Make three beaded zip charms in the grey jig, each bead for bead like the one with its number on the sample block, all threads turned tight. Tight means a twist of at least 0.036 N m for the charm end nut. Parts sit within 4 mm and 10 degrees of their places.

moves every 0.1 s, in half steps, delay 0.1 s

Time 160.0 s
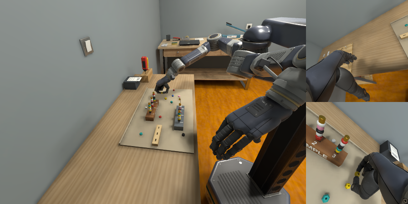C534 R504637480500600500402500521004t517532606i518559607m507543569r490541562l479540556e597562510 L545581314500600500599500516096t515512623i521394624m504394625r487393622l472396602e579556385

R553464420e496476498
R552464418
R552466418
R550466419
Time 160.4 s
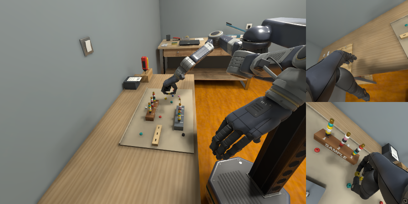C534 R516629462499600500402499521004t517532606i518559607m507543569r490541562l479540556e598558510 L545581314500600500599500516096t515512623i521394624m504394625r487393622l472396602e579556385

R550468422e467486489
R544474431e463484487
R538484443502500499500
R525498462
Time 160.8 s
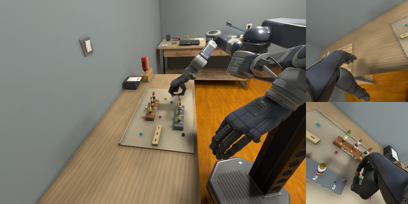C534 R525623447499600499402500521004t517532606i518559607m507543569r490541562l479540556e591556507 L545581315500600500599500516096t515512623i521394624m504394625r487393622l472396602e579556385

R513510481
hold
R502502496
hold
